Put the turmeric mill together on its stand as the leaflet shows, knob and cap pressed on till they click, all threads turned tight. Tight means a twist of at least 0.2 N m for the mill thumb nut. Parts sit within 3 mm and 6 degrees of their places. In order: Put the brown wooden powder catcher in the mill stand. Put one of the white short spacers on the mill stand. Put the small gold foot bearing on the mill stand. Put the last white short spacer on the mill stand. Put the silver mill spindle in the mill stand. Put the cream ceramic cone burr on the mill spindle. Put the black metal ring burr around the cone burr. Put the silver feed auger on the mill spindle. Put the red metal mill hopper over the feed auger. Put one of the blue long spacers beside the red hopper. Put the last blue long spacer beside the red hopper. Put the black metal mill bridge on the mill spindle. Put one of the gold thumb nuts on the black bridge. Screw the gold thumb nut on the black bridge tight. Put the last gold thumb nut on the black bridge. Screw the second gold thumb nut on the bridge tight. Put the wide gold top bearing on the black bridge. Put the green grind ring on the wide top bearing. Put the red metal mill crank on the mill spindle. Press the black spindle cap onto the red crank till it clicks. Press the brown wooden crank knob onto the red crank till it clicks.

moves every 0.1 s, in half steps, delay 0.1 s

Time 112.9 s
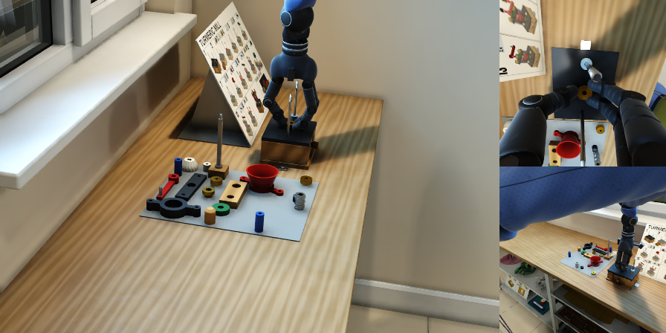C525 R533678707501600503598499481015t500481676i515518677m485517677e617544752

R501504498
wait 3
R502502501
R503500503
R501500503
R499500502
R497500501
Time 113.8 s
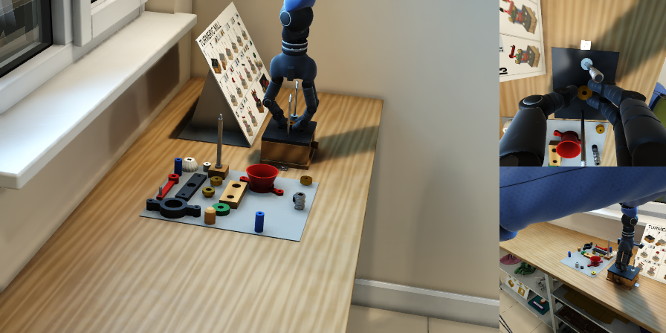C525 R533678707502600503598499481014t500481676i515518677m485518678e617544752

R496502499
R499502497
R499502496
R502502494
R503502492
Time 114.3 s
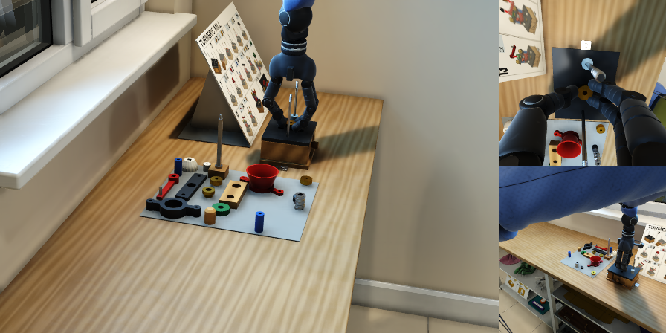C525 R533677707502600504598499481014t500482676i515519678m485519678e617544751

R505504493
R506504494
R508504496
R507504498
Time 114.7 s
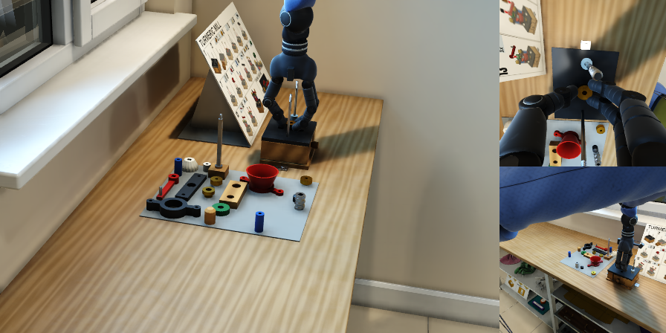C525 R534678707501600504598499481015t500481677i515518677m485517677e617544752

R506504500
R504504501
R503504503e495502496
R501504503
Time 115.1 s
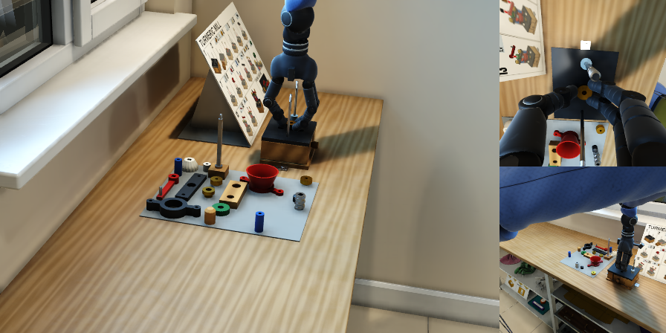C525 R534678707501600504598500481014t500481677i515518677m485517677e617543752

R500504500
R501504498
hold
hold
hold
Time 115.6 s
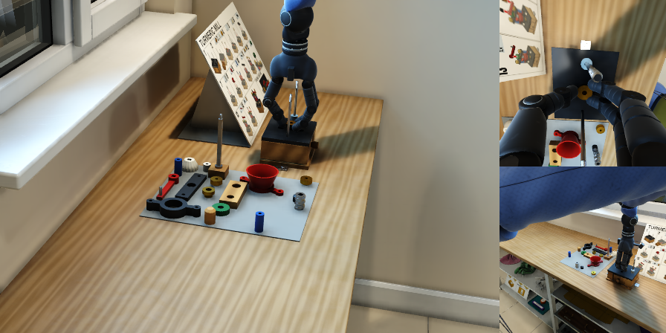C525 R533678707501600503598499481014t500481676i515518677m485518678e617543751

R503498499
R503492499
R501486498
R501482498
hold
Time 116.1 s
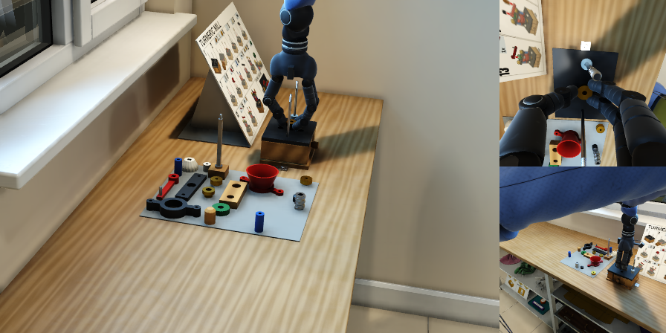C525 R533676707501600504598499481015t500481676i515518677m485518678e618542751

hold
R501496496
hold
R501496498
hold
R501500498
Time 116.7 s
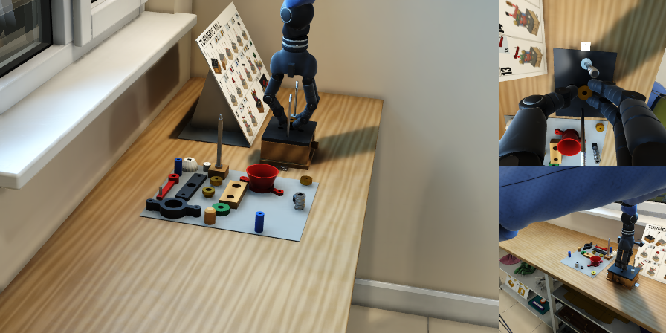C525 R533675707501600504598499481015t500481676i515518677m485518678e618542751

R501504498497500501500
R501508498496500501500
R501508498
R501506498
